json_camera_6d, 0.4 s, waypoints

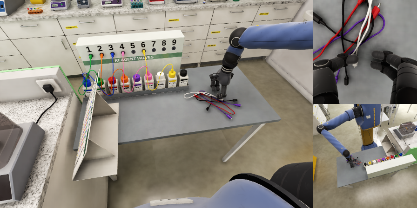R 385 -70 952, 1 65 76, -5 -76 65, 30, tips 0 -27 158, 15 25 160, -15 25 160. Base. Camera 1507, 0 -64 -77
{"arm": {"position": [0.385, -0.070, 0.952], "rotation": [-0.999, 0.046, -0.028, -0.054, -0.762, 0.646], "gripper": 0.030, "thumb": [0.000, -0.027, 0.158], "index": [0.015, 0.025, 0.160], "middle": [-0.015, 0.025, 0.160]}, "base": [0.000, 0.000, 0.000]}

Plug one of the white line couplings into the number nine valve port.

{"arm": {"position": [0.396, -0.067, 0.957], "rotation": [-0.999, 0.045, -0.029, -0.053, -0.764, 0.643], "gripper": 0.030, "thumb": [0.000, -0.027, 0.158], "index": [0.015, 0.025, 0.160], "middle": [-0.015, 0.025, 0.160]}, "base": [0.000, 0.000, 0.000]}
